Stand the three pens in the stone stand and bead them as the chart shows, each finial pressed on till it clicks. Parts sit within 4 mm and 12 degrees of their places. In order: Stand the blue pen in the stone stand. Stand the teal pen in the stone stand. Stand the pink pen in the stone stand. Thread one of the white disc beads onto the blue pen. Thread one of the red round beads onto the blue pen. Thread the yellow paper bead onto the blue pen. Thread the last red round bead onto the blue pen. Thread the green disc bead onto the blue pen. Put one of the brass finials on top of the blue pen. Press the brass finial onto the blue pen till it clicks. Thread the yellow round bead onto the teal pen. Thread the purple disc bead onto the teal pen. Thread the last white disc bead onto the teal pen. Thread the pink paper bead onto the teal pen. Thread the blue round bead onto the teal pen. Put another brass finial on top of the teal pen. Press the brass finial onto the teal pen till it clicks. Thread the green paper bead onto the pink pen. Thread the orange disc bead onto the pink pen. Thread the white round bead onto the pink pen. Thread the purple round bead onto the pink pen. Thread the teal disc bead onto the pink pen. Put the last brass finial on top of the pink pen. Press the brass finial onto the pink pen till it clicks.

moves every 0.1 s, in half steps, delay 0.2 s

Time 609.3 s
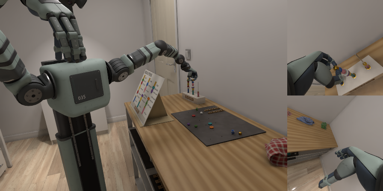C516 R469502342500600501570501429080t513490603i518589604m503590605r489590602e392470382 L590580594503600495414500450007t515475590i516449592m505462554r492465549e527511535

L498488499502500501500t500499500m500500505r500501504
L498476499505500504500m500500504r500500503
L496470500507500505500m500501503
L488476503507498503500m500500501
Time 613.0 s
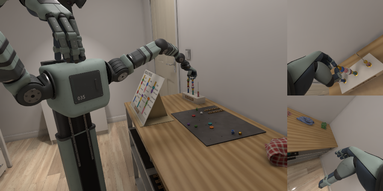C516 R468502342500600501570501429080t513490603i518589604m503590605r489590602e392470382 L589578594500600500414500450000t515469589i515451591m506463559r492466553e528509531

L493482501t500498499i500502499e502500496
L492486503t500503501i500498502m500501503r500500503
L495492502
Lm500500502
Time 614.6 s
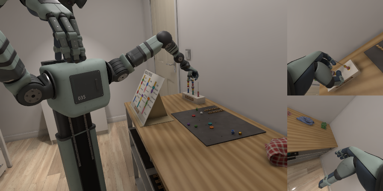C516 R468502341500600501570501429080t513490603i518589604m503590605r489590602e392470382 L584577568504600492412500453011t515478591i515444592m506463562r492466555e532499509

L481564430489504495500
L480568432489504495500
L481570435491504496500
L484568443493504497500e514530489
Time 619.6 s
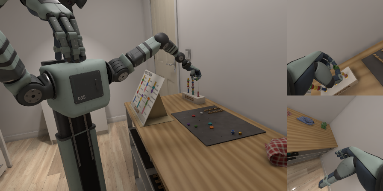C516 R468502342500600501570501429080t513490603i518589604m503590605r489590602e392471382 L592574574509597479410499456004t515474590i516451591m506462554r491465549e528502526

hold
hold
hold
L497498501
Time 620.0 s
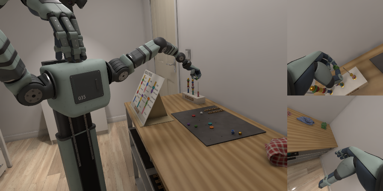C516 R469502342499600501570501429080t513490603i518589604m503590605r489590602e392471382 L594575581510597480411500455004t515474590i516451591m506462554r491465549e527506533

L499500497
L504502486
L506504481498500499500
L504506486
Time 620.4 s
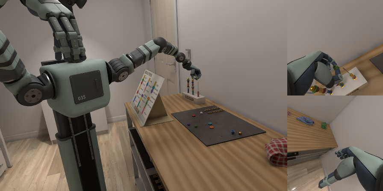C516 R469502342500600500570501429080t513490603i518589604m503590605r489590602e392471382 L594575581510597480411500455004t515474590i516451591m506462554r491465549e527506532

L500508496
L497508501
L497508501
L496510500
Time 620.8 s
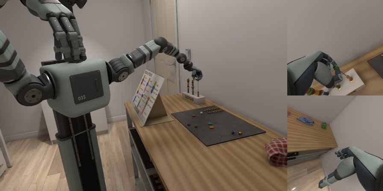C516 R469502342499600501570501429080t513490603i518589604m503590605r489590602e392471382 L595577578511597479411500455004t515474590i516451591m506462554r491465549e528507531

L496518498
L496528498
L497532501
L497534501
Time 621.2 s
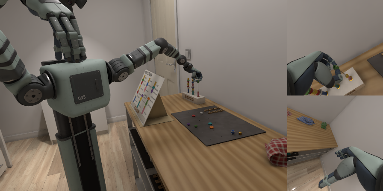C516 R468502342500600500570501429080t513490603i518589604m503590605r489590602e392471382 L595580578511597479411500455004t515474590i516451591m506462554r491465549e528508531

L497532503
L497528501
L496518500
L496506500
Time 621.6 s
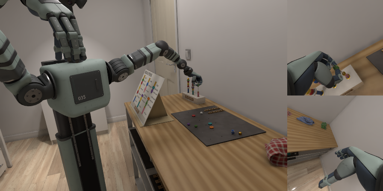C516 R469502342500600501570501429080t513490603i518589604m503590605r489590602e392471382 L595588578510597479411500455004t515474590i516451591m506462554r491465549e529512533

hold
hold
Lt501498500i500502499
L498498499t500499500i500501500
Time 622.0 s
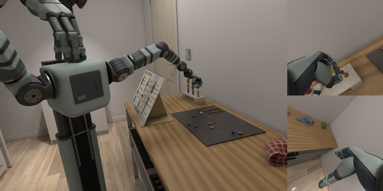C516 R469502342500600501570501429080t513490603i518589604m503590605r489590602e392471382 L595590578511597479411500455004t515474590i516451591m506462554r491465549e529513533

Lt500501500i500499500
hold
Lt500501500i500499500
Lt500502500i500499500
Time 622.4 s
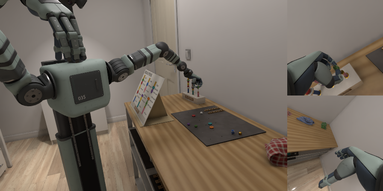C516 R469502342500600501570501429080t513490603i518589604m503590605r489590602e392471382 L595590578511597479411500455006t515475590i515450592m506462554r491465549e529513533

Lt499506500i499494499
Lt499507501i499492500m500501504r500501503
Lt499503500m500500505r500501504
Lm500500505r500501505
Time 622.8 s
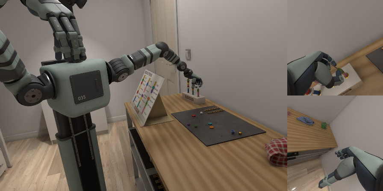C516 R469502342500600501570501429080t513490603i518589604m503590605r489590602e392471382 L595590578511597479411500455012t514479590i515446591m506462554r491465549e529513533

Lt500499500m500500504
Lr501500502
L497484501m500501502r501500501
L496460500r500500501
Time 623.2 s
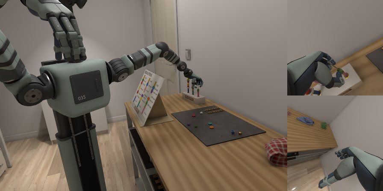C516 R469502342500600501570501429080t513490603i518589604m503590605r489590602e392471382 L595590578511597479411500455016t514480591i514441592m506463561r491466554e529513533

L496436494
L497418488
L495430463502500501500
L488468423504500502500e519456412
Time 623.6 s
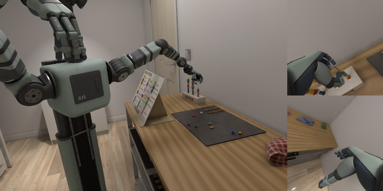C516 R469502342499600500570501429080t513490603i518589604m503590605r489590602e392471382 L595581578511597479411500455015t514480591i514441592m506464562r491466555e528509531

L487502396504502502500e524468391
L486520389505502502500
L487528391505500502500
L484532392505500504500
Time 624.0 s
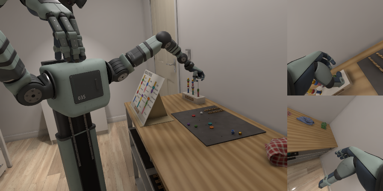C516 R468502341500600501570501429080t513490603i518589604m503590605r489590602e392470382 L593575561510598482410501456015t514480591i514441592m506464562r491466555e531500515

L483534394503502503500
L483534394504502502500
L483532394505502502500
L484532392505502504500
